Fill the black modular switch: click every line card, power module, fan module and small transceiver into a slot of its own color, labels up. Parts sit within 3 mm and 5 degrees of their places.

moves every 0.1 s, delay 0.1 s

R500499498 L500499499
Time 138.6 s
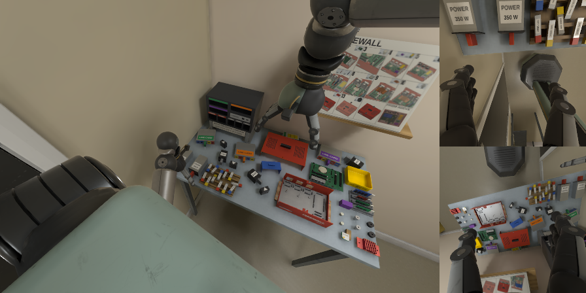C550 R548581328500600499417500555126t500425645i523574647m500574647r477574647e583497261 L455668345500600499584500445126t500576645i523426647m500426647r477426647e457640260

B503498499
B510494497
B520488494
B529483492
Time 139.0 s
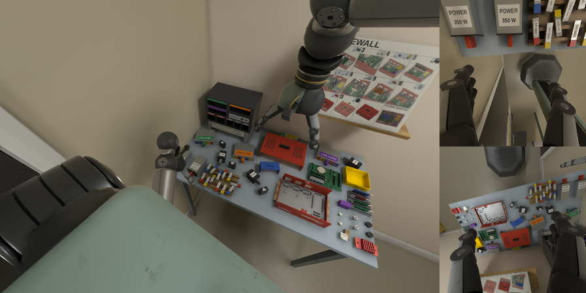C550 R549580329501600499417501555126t500425645i523574647m500574647r477574647e584497262 L456668345500600499584499445126t500576645i523426647m500426647r477426647e458641261

B537478489
B545473487
B550469486
B552467485
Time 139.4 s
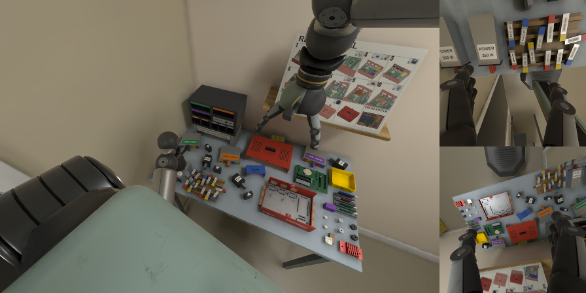C550 R549581329500600499417500555126t500425645i523574647m500574647r477574647e584497261 L456668345500600499584499445126t500576645i523426647m500426647r477426647e458640261

L500499498 B553467484
B554467484
B550470485
B547471486
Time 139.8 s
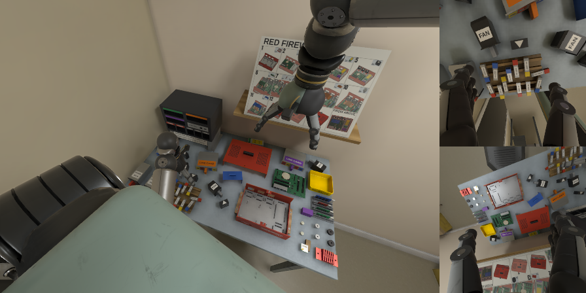C550 R548581328500600499417500555126t500425645i523574647m500574647r477574647e579496260 L455668345500600499584500445126t500576645i523426647m500426647r477426647e453640259

B541475488
B534479490
B525485492
B516491495
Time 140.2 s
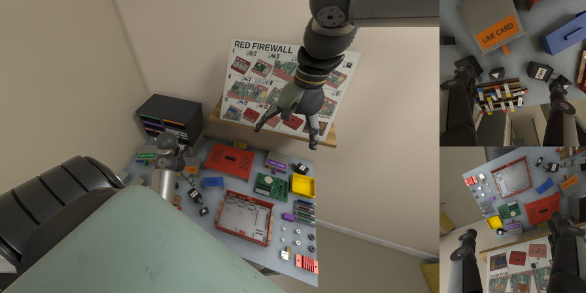C550 R547581328500600499417500555126t500425645i523574647m500574647r477574647e579496260 L454668344500600499584500445126t500576645i523426647m500426647r477426647e454640259

hold
hold
hold
hold
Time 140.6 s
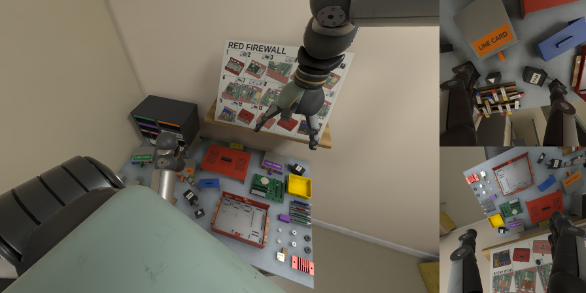C550 R547581328500600499417500555126t500425645i523574647m500574647r477574647e583496261 L455668344500600499584500445126t500576645i523426647m500426647r477426647e457640260

hold
hold
hold
hold
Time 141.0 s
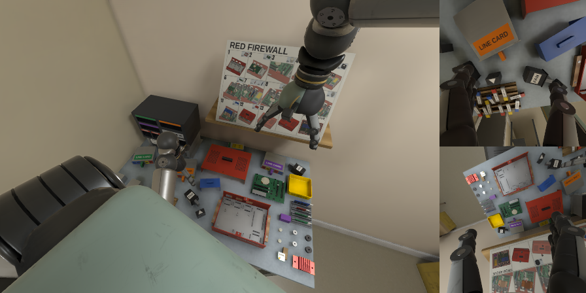C550 R548581328500600499417500555126t500425645i523574647m500574647r477574647e582497261 L455668345500600499584500445126t500576645i523426647m500426647r477426647e457640260

hold
R506499488 L501497497501506503500t500498500i500502500m500502500r500502500e488500499
R516500480 L504494496502513507500t500495500i500505500m500505500r500505500
R525500472 L505492495503520511500t500492500i500508500m500508500r500508500e469498498
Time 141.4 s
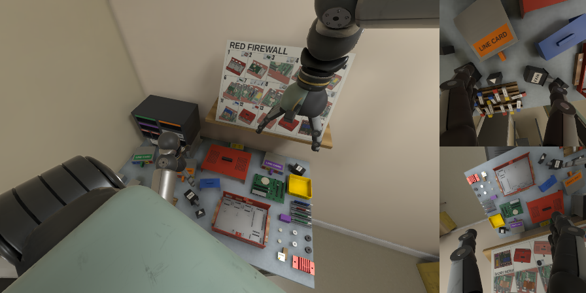C550 R550581326500600499417501555126t500425645i523574647m500574647r477574647e585496260 L456668345497600500580503440126t500575645i523427647m500427647r477427647e456640260

R529500466e529493473 L506491496504524513500t500490500i500510500m500510500r500510500
R529500464e525489468 L503491498505525515500t500490500i500511500m500511500r500511500
R528500464e525492468 L499492499505526516500t500491500i500511500m500511500r500511500
R527501464e527498469 L496494501506526516500t500493500i500511500m500511500r500511500
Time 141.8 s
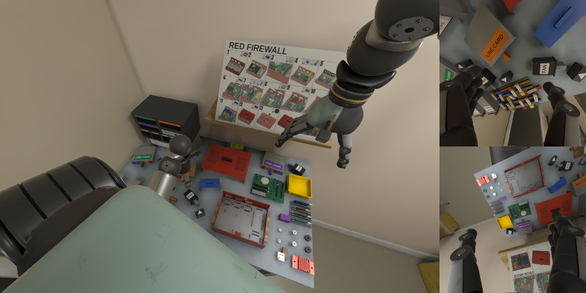C550 R562581313500600500417500555126t500425645i523574647m500574647r477574647e596493249 L456664345477597511552521417106t500564645i523440647m500440647r477440647e440639260

R528501464e527501468 L495495504506526516500t500494500i500511500m500511500r500511500
R530501465e525502467 L494496506507526516500t500494500i500511500m500511500r500511500
R530500465e523502466 L492497507507525516500t500493500i500504500m500504500r500504500
R529500464e522503465 L490499507507526515500t500492499i500504500m500504500r500504500
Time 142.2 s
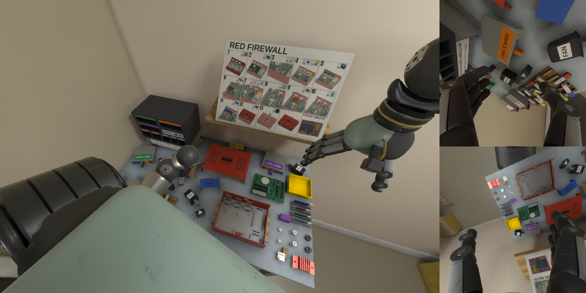C550 R574582298500600500417500555126t500425645i523574647m500574647r477574647e608493235 L454662348462587532509538408087t500557646i523452647m500452647r477452647e420632264

R529500464e520505464 L489501508506527514500t500491499i500504500m500504500r500504500
R528501464e518507464 L490503508504528514500t500496500i500500499m500500499r500500499
R529501464e517508463 L490504508502528513500t500493500i500505500m500505500r500505500
R529501465e515509463 L491505507500528511500t500501500i500501500m500501500r500501500
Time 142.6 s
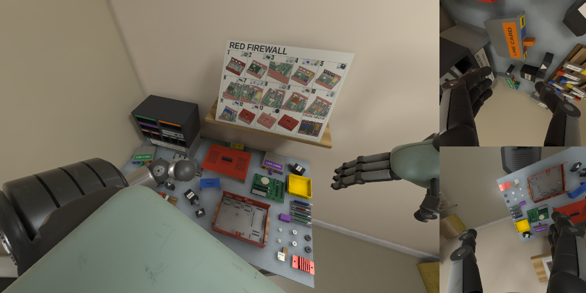C550 R587582283500600500417500555126t500425645i523574647m500574647r477574647e618495218 L450662353462575554463542417077t500550645i523455646m500455646r477455646e397616277

R529501465e513511463 L491506506497528511500t500498500i500502500m500502500r500502500e473441551
R524501470e510511469 L491505503495525510500t500497500i500502500m500502500r500502500e485448544
R520500475e507509475 L491503500494521508500t500484499i500508500m500508500r500508500e493448543
R517500478 L491503499493519507500t500499500i500500501m500500501r500500501e502438548
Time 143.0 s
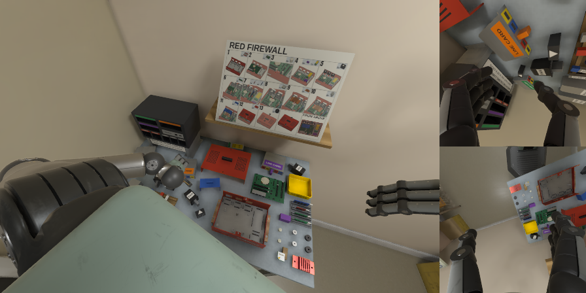C550 R599583270500600500417500555126t500425645i523574647m500574647r477574647e624500202 L447664355474573564428530437072t500547645i523458647m500458647r477458647e385591299

R516500479 L486502497491519509500t500499500i500499500m500499500r500499500e506430548
R514500481 L480500496490520510500t500504500i500496500m500496500r500496500e509429536
R509500488 L480498495491517509500e509442524
L483498494493513507500e510459514
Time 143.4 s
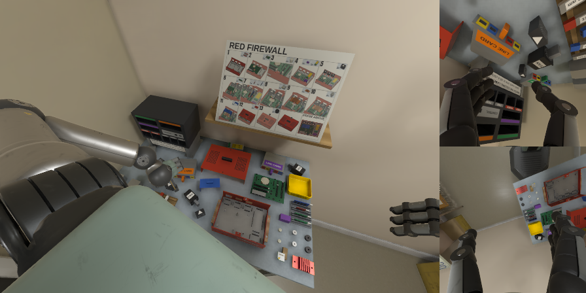C550 R605583262500600500417500555126t500425645i523574647m500574647r477574647e626504192 L441665354482578560410512458068t500544645i523458647m500458647r477458647e387562318

L484496495494511506500e511464513
L481495495494511506500e515460513
L473494491491514508500
L464491488488518510500
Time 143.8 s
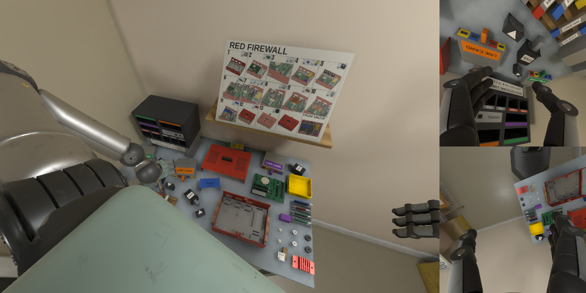C550 R605583262500600499417501555126t500425645i523574647m500574647r477574647e627504192 L434664352485582555403499474069t500544645i523457647m500457647r477457647e392544324

L456488485487522510500
L451488482487523508500
L449490481489521503500
L448493480491519500500e508484498
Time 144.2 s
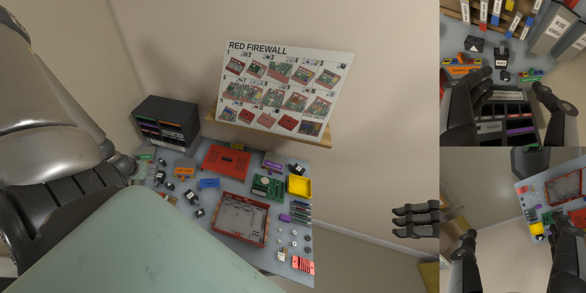C550 R605583262500600499417500555126t500425645i523574647m500574647r477574647e626504192 L415660345489590543402484508070t500544645i523457647m500457647r477457647e404521329

L449498478494516496500e498499498
R499499499 L451502475496514493500
L457504474498509491500
L463504474500506490500
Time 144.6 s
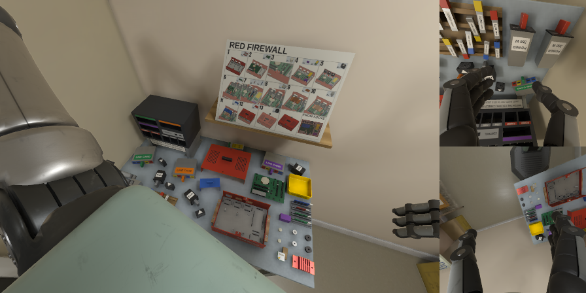C550 R605583262500600499417500555126t500425645i523574647m500574647r477574647e627504192 L394660335504593536405493531070t500544645i523457647m500457647r477457647e404519327

L473502478504503489500
L483498482509501488500
L492493486515500487500
L497491489519499486500
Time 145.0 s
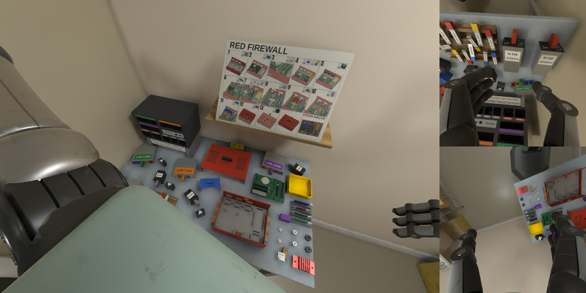C550 R605583262500600499417500555126t500425645i523574647m500574647r477574647e627504192 L384661327521588543406506535070t500544645i523457647m500457647r477457647e394530322

L500492494515498489500
L501496498509498494500
L501497500506499497500
L500497499505499498500e494507493
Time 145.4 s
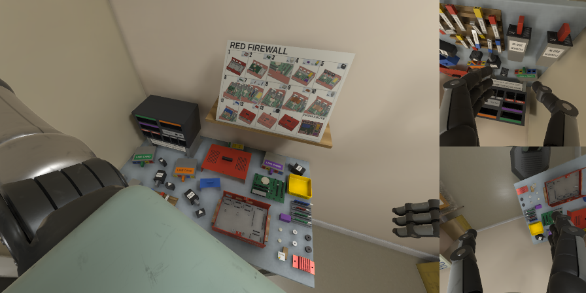C550 R606583263500600499417500555126t500425645i523574647m500574647r477574647e627504192 L384658326531575558407512534070t500544645i523457647m500457647r477457647e387544317

L499496499504498499500e493501490
L500498498504498498500e492500488
L501501500503499500500
L501504505501499503500e498493495
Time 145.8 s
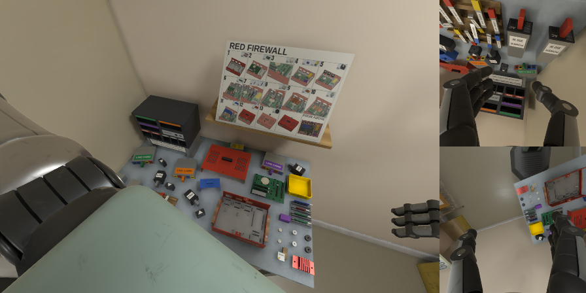C550 R605583262500600499417500555126t500425645i523574647m500574647r477574647e627504192 L384657326532571563407512533070t500544645i523457647m500457647r477457647e383546313

L499509512495500509500
L500517519489501513500
L501522521486502512500
L501524517486503507500
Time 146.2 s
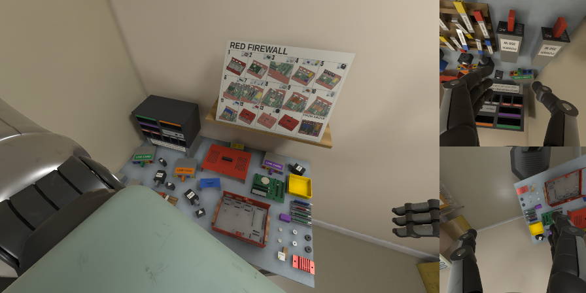C550 R606583263500600499417501555126t500425645i523574647m500574647r477574647e627504192 L383663332522580556406503534070t500544645i523457647m500457647r477457647e384538312

L501521510489503503500
L501516502492502501500
L504511497493500501500
L506506496493499503500
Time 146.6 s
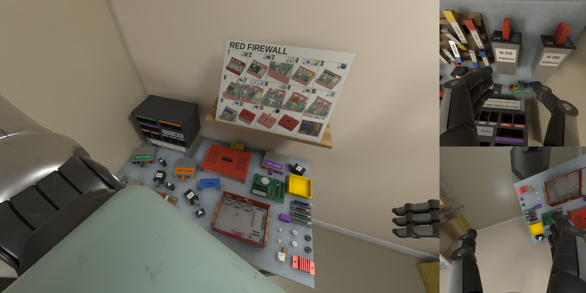C550 R605583262500600499417501555126t500425645i523574647m500574647r477574647e627504192 L385673336520589541407504536070t500544645i523457647m500457647r477457647e386535313

L506506496493499505500
L505509497495499504500
L503514498497500502500
L501519498
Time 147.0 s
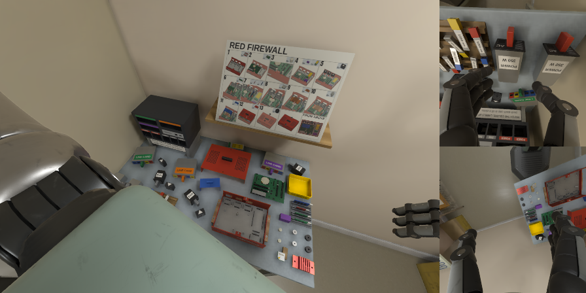C550 R605583262500600499417500555126t500425645i523574647m500574647r477574647e627504192 L386676335515592535406502535070t500544645i523457647m500457647r477457647e386534313

L499515499
L500507499
L500501499
hold
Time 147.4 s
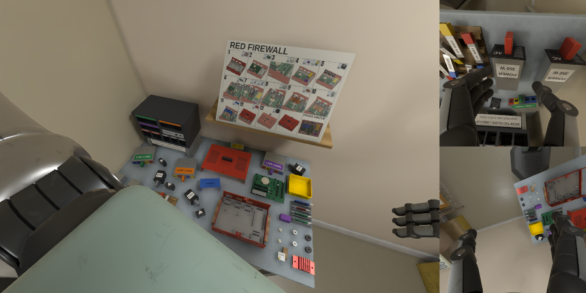C550 R605583262500600499417501555126t500425645i523574647m500574647r477574647e627504192 L386681335515593534407502535070t500544645i523457647m500457647r477457647e386539314

hold
hold
hold
hold
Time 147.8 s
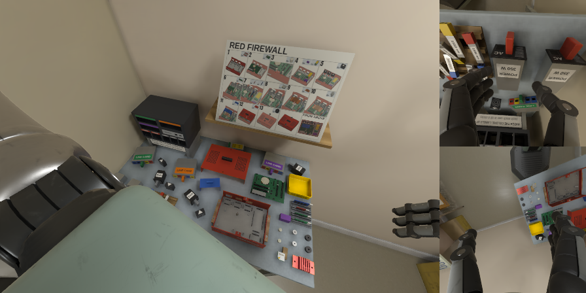C550 R605583262500600499417500555126t500425645i523574647m500574647r477574647e627504192 L386681335515593534407502535070t500544645i523457647m500457647r477457647e385539314

hold
R501499497 L500498498
R501499496
hold
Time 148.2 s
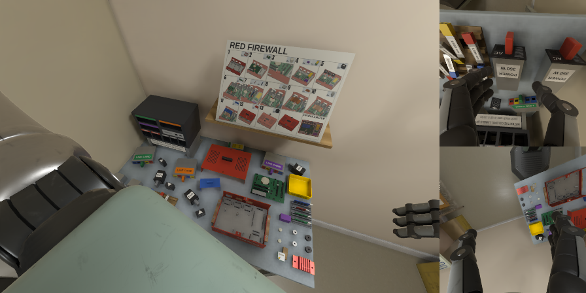C550 R606583262500600499417501555126t500425645i523574647m500574647r477574647e627504192 L386681335515593534407502535070t500544645i523457647m500457647r477457647e385539314

L500499498
L500499498
L501500499
L504501501497499501500
L506502503494499503500
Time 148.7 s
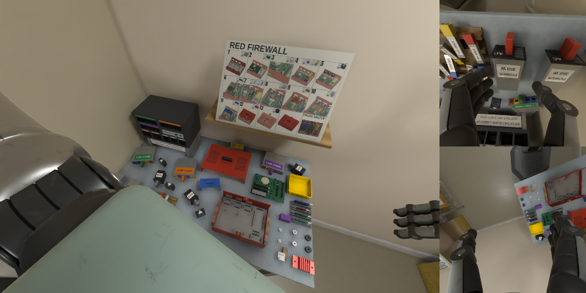C550 R606583262500600499417501555126t500425645i523574647m500574647r477574647e627505191 L386681335515593534407502535070t500544645i523457647m500457647r477457647e385539314

L506503504493500503500
L505505503495500502500
L503511501497500501500
L500516499
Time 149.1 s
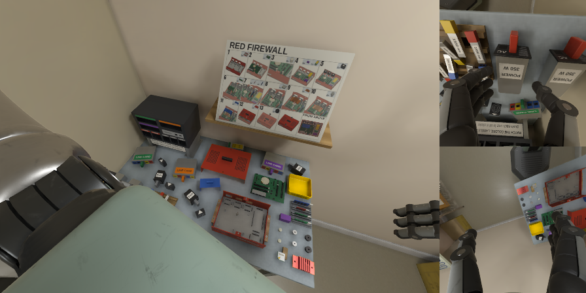C550 R606583262500600499417501555126t500425645i523574647m500574647r477574647e627505191 L388683336512596526406502535070t500544645i523457647m500457647r477457647e386538314

L500518499
L500515499
L501509499
hold
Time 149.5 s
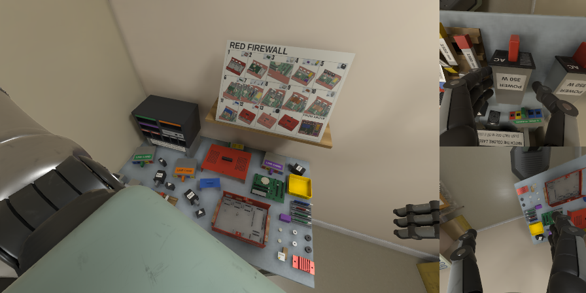C550 R606583262500600499417501555126t500425645i523574647m500574647r477574647e627505191 L389691336512596525406502535070t500544645i523457647m500457647r477457647e385545315

hold
L500499498
hold
hold
